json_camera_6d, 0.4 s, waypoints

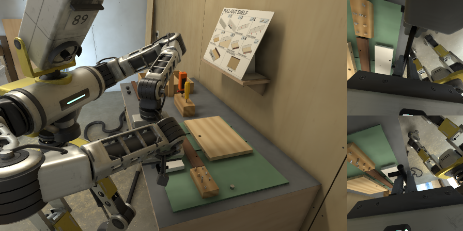R -53 149 665, -20 52 83, -95 9 -29, 11. L -74 107 721, -3 88 48, -96 12 -27, 11. Base. Camera 1431, 2 -88 -48
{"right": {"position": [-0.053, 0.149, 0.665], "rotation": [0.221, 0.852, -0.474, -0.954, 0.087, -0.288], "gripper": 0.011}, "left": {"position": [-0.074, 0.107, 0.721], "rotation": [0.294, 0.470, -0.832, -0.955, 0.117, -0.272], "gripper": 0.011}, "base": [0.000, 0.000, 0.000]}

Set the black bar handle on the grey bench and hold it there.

{"right": {"position": [-0.053, 0.149, 0.665], "rotation": [0.221, 0.853, -0.474, -0.954, 0.087, -0.287], "gripper": 0.000}, "left": {"position": [-0.074, 0.107, 0.721], "rotation": [0.295, 0.469, -0.833, -0.955, 0.118, -0.272], "gripper": 0.040}, "base": [0.000, 0.000, 0.000]}
